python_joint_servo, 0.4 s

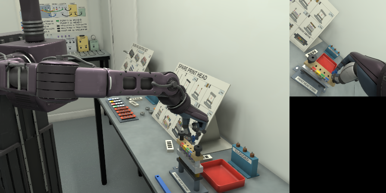R joints 98 23 -106 83 87 -43 21, 587 22 177, 0 0 -100, 73 69 0, 1, tips 13 30 105, 13 50 105, 5 37 56, -9 35 50, -18 34 45. Torso joints 718. Base. Camera 773 -702 559, -40 86 -33, 91 41 -3
arm.servo_j([1.716, 0.397, -1.853, 1.445, 1.510, -0.747, 0.373])
arm.gripper.move(0.001)
arm.move_thumb(0.013, 0.030, 0.105)
arm.move_index(0.013, 0.050, 0.105)
arm.move_middle(0.005, 0.037, 0.056)
arm.move_ring(-0.009, 0.035, 0.050)
arm.move_little(-0.018, 0.034, 0.045)
torso.move(0.718)
base.move(0.000, 0.000, 0.000)

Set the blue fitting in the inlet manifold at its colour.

arm.servo_j([1.688, 0.387, -1.884, 1.424, 1.508, -0.701, 0.353])
arm.gripper.move(0.000)
arm.move_thumb(0.014, 0.035, 0.103)
arm.move_index(0.014, 0.044, 0.104)
arm.move_middle(0.005, 0.037, 0.055)
arm.move_ring(-0.009, 0.035, 0.049)
arm.move_little(-0.018, 0.034, 0.046)
